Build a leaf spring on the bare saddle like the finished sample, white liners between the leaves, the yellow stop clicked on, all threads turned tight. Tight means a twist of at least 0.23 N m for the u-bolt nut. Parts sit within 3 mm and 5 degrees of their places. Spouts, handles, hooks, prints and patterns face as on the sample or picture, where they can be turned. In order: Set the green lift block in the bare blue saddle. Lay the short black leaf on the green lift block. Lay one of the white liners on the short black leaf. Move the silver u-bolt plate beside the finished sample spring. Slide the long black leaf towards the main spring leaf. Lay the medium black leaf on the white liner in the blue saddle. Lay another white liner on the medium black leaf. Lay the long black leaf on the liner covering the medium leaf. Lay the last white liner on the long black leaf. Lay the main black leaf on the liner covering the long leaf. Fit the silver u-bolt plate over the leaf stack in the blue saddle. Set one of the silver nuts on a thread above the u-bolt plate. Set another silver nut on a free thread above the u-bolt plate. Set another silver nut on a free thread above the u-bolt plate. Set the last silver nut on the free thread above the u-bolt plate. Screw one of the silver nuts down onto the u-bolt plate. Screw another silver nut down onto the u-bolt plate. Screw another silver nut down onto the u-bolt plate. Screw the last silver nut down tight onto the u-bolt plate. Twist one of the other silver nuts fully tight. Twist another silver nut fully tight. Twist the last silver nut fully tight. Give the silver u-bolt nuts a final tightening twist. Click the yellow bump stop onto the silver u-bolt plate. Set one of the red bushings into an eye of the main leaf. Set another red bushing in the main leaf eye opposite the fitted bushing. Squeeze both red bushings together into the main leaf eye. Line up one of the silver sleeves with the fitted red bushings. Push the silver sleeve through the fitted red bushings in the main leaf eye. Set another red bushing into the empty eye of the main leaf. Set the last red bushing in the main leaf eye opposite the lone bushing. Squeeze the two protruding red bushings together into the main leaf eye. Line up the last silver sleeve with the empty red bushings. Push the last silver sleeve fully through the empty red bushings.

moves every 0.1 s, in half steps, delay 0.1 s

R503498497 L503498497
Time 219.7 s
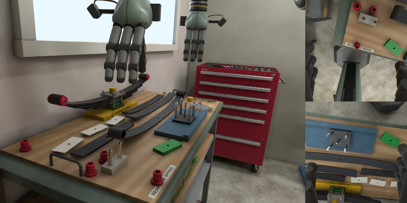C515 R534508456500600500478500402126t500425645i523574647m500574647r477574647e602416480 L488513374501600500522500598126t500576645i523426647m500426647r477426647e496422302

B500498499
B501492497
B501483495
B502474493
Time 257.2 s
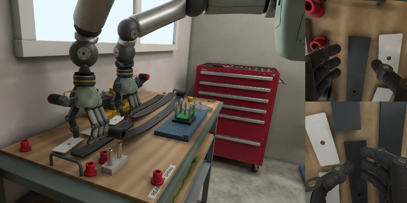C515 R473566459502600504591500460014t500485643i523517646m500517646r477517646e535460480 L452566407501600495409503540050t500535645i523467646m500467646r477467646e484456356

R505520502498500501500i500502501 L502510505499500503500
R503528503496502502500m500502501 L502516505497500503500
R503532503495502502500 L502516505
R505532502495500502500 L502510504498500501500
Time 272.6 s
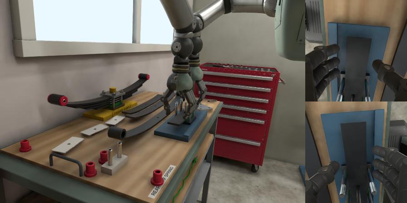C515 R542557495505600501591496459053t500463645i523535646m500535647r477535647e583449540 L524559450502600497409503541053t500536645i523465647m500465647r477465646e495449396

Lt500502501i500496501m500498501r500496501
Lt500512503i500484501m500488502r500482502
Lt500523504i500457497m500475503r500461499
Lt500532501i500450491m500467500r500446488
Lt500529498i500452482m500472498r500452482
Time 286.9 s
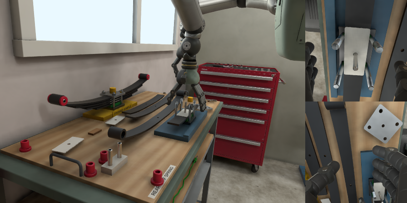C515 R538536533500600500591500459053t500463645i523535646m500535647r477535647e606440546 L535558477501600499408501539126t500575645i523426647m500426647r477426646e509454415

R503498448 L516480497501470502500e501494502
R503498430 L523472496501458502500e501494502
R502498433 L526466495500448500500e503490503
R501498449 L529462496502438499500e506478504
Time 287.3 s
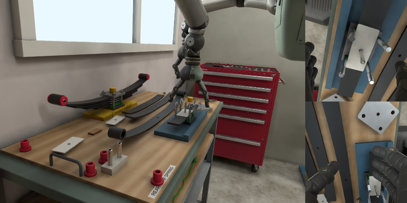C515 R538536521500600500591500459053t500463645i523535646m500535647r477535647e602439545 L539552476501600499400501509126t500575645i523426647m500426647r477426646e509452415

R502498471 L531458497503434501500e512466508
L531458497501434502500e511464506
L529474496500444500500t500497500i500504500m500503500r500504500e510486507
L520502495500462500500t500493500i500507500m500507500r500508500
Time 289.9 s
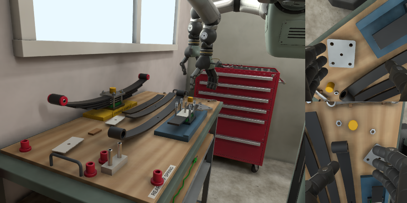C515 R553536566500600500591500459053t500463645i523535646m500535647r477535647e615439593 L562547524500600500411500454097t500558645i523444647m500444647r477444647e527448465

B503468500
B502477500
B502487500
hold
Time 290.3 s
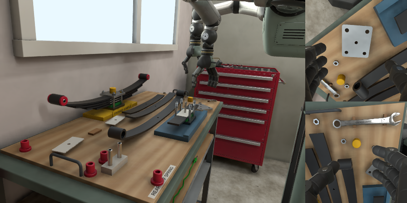C515 R557536576500600500591500459053t500463645i523535646m500535647r477535647e618439603 L565547535500600500411500454097t500558645i523444647m500444647r477444647e530448475

hold
hold
hold
hold
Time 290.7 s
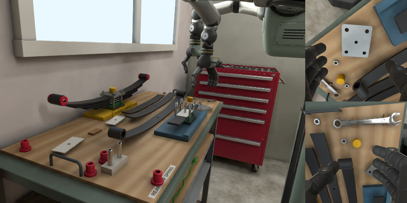C515 R556536575500600500591500459053t500463645i523535646m500535647r477535647e618439603 L565546534500600500411500454097t500558645i523444647m500444647r477444647e530448475

hold
hold
hold
hold
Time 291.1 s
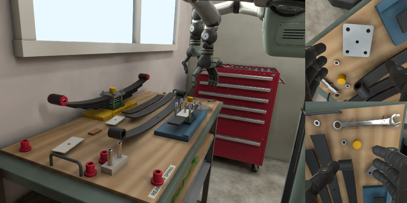C515 R556536576500600500591500459053t500463645i523535646m500535647r477535647e619439603 L565547534500600500411500454097t500558645i523444647m500444647r477444647e530448476

L501524493
L503552492
L504566494
L502564495
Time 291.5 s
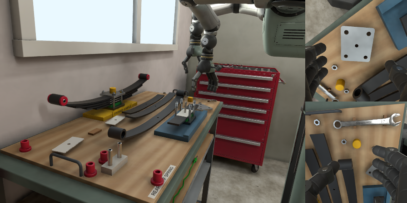C515 R556536576500600500591500459053t500463645i523535646m500535647r477535647e619439603 L565554534500600500411500454097t500558645i523444647m500444647r477444647e530452476

L501550497
R501498497 L501530497
L503512497
hold
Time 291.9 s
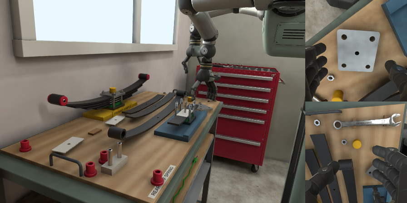C515 R556536576500600500591500459053t500463645i523535646m500535647r477535647e619439603 L565564533500600500411500454097t500558645i523444647m500444647r477444647e531460477

L501498497
hold
L498498496500502500500
hold
L499506498
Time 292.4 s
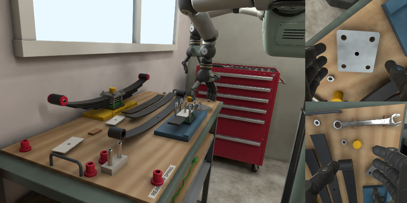C515 R556536576500600500591500459053t500463645i523535646m500535647r477535647e619439603 L565564533500600500411500455097t500558645i523444647m500444647r477444647e531459477

L498522501
L498532501
L499534498
L499530498502498499500
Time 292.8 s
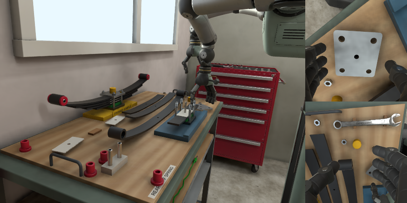C515 R556536576500600500591500459053t500463645i523535646m500535647r477535647e619439603 L565570534500600499411500455097t500558645i523444647m500444647r477444647e532464478

L501524497
L500518496e503522501
L501512497e502524499
L501506497e503518501
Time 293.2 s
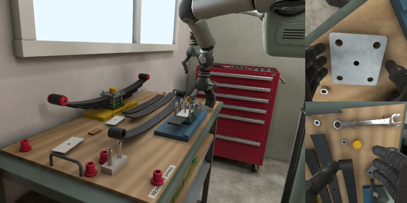C515 R556536576500600500591500459053t500463645i523535646m500535647r477535647e619439603 L565575534501600500411501454097t500558645i523444647m500444647r477444647e532468477

Le500508500
hold
hold
Lt500497500i500503500m500503500r500504500
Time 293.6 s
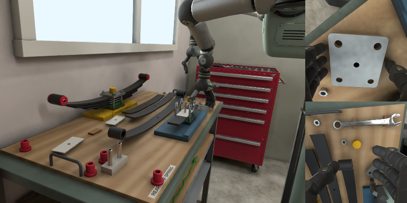C515 R556536576500600500591500459053t500463645i523535646m500535647r477535647e619439603 L565575534500600500411500454097t500558645i523444647m500444647r477444647e532469477

Lt500495500i500505500m500504500r500505500
Li500505500m500504500r500505500
Li500505500m500504500r500505500
Lt500498500i500505500m500504500r500505500
Lt500498500i500505500m500505500r500505500
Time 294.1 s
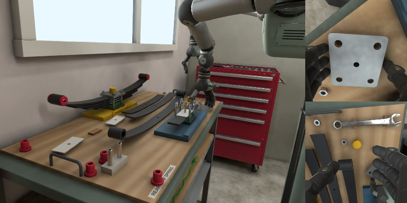C515 R556536576500600500591500459053t500463645i523535646m500535647r477535647e619439603 L565575534500600500411501454086t500554645i523451647m500450647r477451646e532469477

Lt500497500i500505500m500505500r500505500
Lt500496500i500500501m500505500r500505500
Lt500498500i500499500m500505500r500500501
Lt500499500i500501500m500500499r500501500
Lt500483500i500509500m500507500r500509500
Lt500467496i500517499m500516499r500517499
Lt500457490i500523497m500523498r500523497
hold
Lt500457489i500525496m500525497r500525496
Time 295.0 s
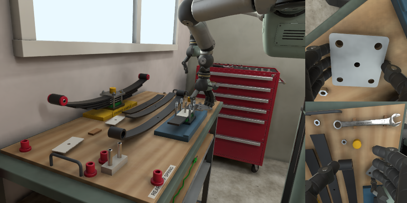C515 R556536576500600500591500459053t500463645i523535646m500535647r477535647e619439603 L564575534501600500411501454078t500549645i523454647m500454646r477454647e532469477

hold
Li500525497
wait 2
L501480497
L501460497
L499436498
L497420493
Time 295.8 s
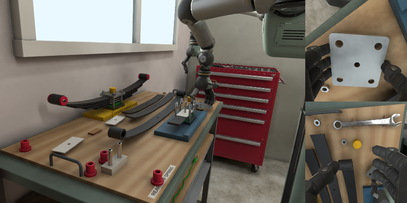C515 R556536576500600500591500459053t500463645i523535646m500535647r477535647e619439603 L564570534501600500411501454078t500549645i523454647m500454646r477455647e530465476

L484428485
L468448473500502500500
L451472459
L437490447500502500500
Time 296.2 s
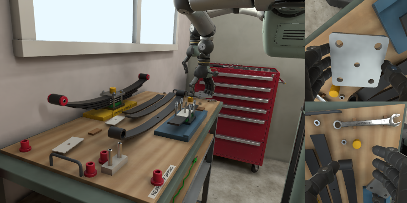C515 R556536576500600500591500459053t500463645i523535646m500535647r477535647e619439603 L559557530500600500411501455078t500549645i523454647m500454646r477455647e523457469

L431502444
L428504443498502501500e458488442
L426504439498504501500
L427504441
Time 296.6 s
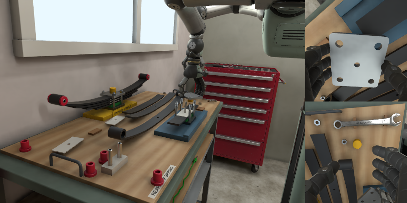C515 R556536576500600500591500459053t500463645i523535646m500535647r477535647e619439603 L543558518500600500410500456078t500549645i523454647m500454646r477455647e514456455

L429504440500502500500
L427502441500502500500
L427504441
L426504439500502500500e481492438
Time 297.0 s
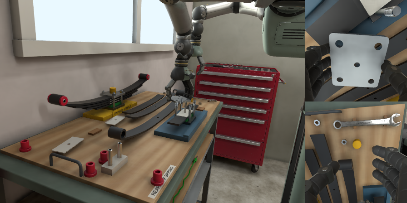C515 R556536576500600500591500459053t500463645i523535646m500535647r477535647e619439603 L527560505500600500409500458078t500549645i523454647m500454646r477455647e507455440

L430502442e486492445
L430502442500502500500e487494442
L427504441501502502500e491494445
L427504441501502502500e493496450
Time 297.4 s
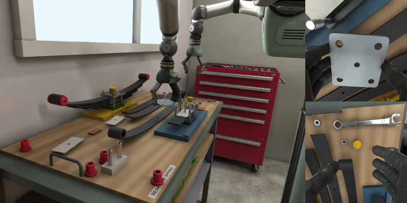C515 R556536576500600500591500459053t500463645i523535646m500535647r477535647e619440603 L510562493501600500409501459078t500549645i523454647m500454646r477455647e504454427

L427502441498502501500e494498452
L430502442500502500500e496498458
L429504440500502500500e498502461
L428502443501502502500e499496470
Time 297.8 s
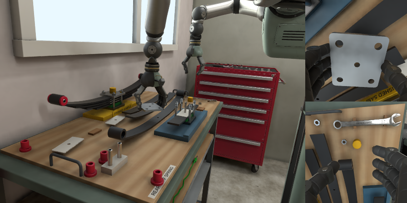C515 R556536576500600500591500459053t500463645i523535646m500535647r477535647e619439603 L494563480501600500408501461078t500549645i523454647m500454646r477455647e503453416

L429506440498502501500
L428502443500504500500
L430502442
L428502443501502502500
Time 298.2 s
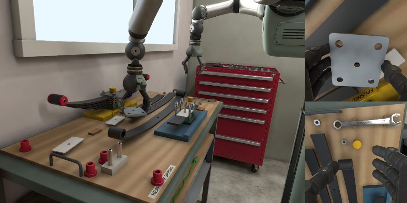C515 R556536576500600500591500459053t500463645i523535646m500535647r477535647e619439603 L480565469501600500407501463078t500549645i523454647m500454646r477455647e503453411

L428502443
L430502442500502500500e500524491
L430504442498502501500e498524501
L431506445499502503500e499526507
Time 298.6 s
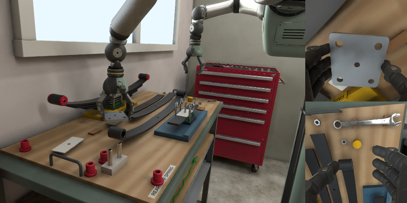C515 R556536576500600500591500459053t500463645i523535646m500535647r477535647e619439603 L461567455501600500407501464078t500549645i523454647m500454646r477455647e503457406

Re495504498 L442510454e499534513
L457514462500502500500
L478510479
hold
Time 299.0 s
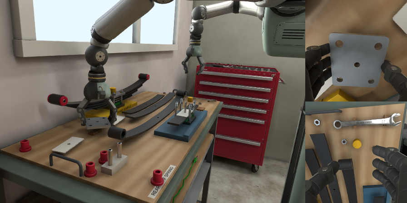C515 R556536575500600500591500459053t500463645i523535646m500535647r477535647e619439603 L449571446501600500406501466078t500549645i523454647m500454646r477455647e503462408

hold
hold
hold
hold
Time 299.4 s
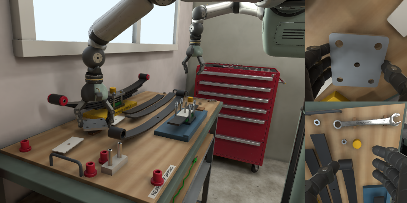C515 R556536576500600500591500459053t500463645i523535646m500535647r477535647e619439603 L449571446500600500406500466078t500549645i523454647m500454646r477455647e503462408

L503496501
hold
hold
L504494500
hold
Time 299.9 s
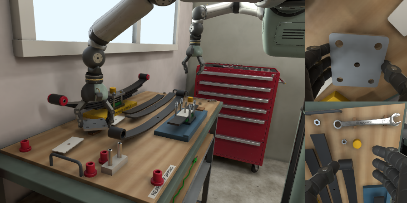C515 R556536576500600500591500459053t500463645i523535646m500535647r477535647e619439603 L449571446500600500406500466078t500549645i523454647m500454646r477455647e503462409

hold
L503500501
L503508503500498500500
L503514503
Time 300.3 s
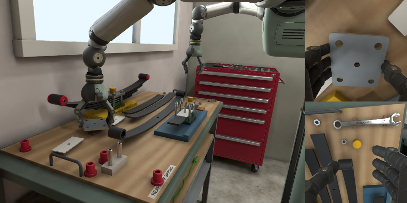C515 R556536575500600500591500459053t500463645i523535646m500535647r477535647e619439603 L449572447500600500406500466078t500549645i523454647m500454646r477455647e503463409

L503514503
L503510503500500500500
L503506501
L502500499
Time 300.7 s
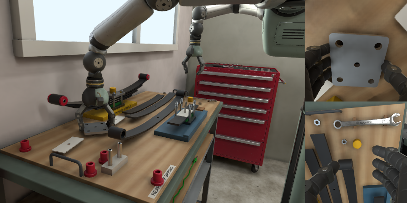C515 R556536576500600500591500459053t500463645i523535646m500535647r477535647e619439603 L449576448501600500406501465078t500549645i523454647m500454646r477455647e503466411

L503498497500500500500
hold
hold
L504500498t500467495i500519498m500518498r500519498
